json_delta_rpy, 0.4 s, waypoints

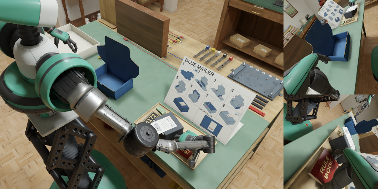R 402 -469 839, 32 7 -95, -16 99 1, 87, tips 15 -2 125, 23 101 125, 6 99 125, -10 41 58, -21 40 53. L 262 393 1040, 0 0 -100, -71 70 0, 96, tips 15 12 123, 24 -106 124, 6 -106 125, -10 -40 66, -22 -39 60. Base. Camera -191 -793 1847, 47 52 -71, 74 -67 0

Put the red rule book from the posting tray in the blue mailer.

{"right": {"position": {"x": -0.2, "y": -0.9, "z": 45.4}, "rotation": {"roll": -0.6, "pitch": -0.1, "yaw": -0.1}, "grip": 0.74, "thumb": {"thumb_x": 0.7, "thumb_y": 13.3, "thumb_z": 0.9}, "index": {"index_x": 0.2, "index_y": -8.9, "index_z": 1.9}, "middle": {"middle_x": 0.0, "middle_y": -8.7, "middle_z": 0.1}, "ring": {"ring_x": -1.0, "ring_y": 1.6, "ring_z": -2.1}, "little": {"little_x": 0.0, "little_y": 1.0, "little_z": -0.8}}, "left": {"position": {"x": 0.7, "y": -0.8, "z": 0.1}, "thumb": {"thumb_x": 0.1, "thumb_y": 0.0, "thumb_z": 0.2}, "index": {"index_x": 0.1, "index_y": -0.2, "index_z": 0.1}, "middle": {"middle_x": 0.1, "middle_y": -0.2, "middle_z": 0.0}, "ring": {"ring_x": -0.3, "ring_y": 0.4, "ring_z": 0.7}, "little": {"little_x": 0.4, "little_y": -0.1, "little_z": 0.2}}, "base": {"forward": 0.0, "left": -0.1, "turn_left": 0.0}}
